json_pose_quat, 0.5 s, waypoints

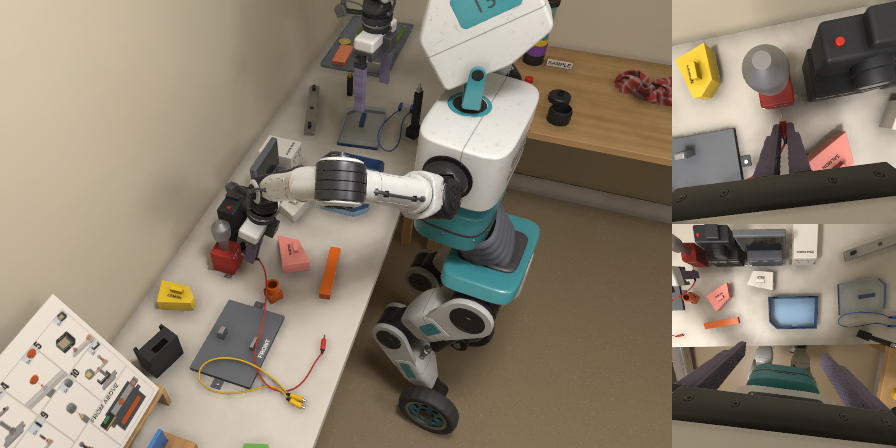R 304 28 1163, 0 0 -100, 0 -100 0, 128. L 448 395 849, 25 3 -97, 13 -99 0, 11. Base. Camera -175 1104 1928, 33 -61 -72, -88 -48 0
{"right": {"position": [0.304, 0.028, 1.163], "rotation": [0.000, -1.000, 0.000, -0.001], "gripper": 0.128}, "left": {"position": [0.448, 0.395, 0.849], "rotation": [0.008, -0.990, -0.064, -0.127], "gripper": 0.011}, "base": [0.000, 0.000, 0.000]}

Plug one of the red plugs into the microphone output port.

{"right": {"position": [0.303, 0.028, 1.163], "rotation": [0.001, -1.000, 0.000, 0.000]}, "left": {"position": [0.454, 0.397, 0.833], "rotation": [0.007, -0.988, -0.080, -0.129], "gripper": 0.000}}
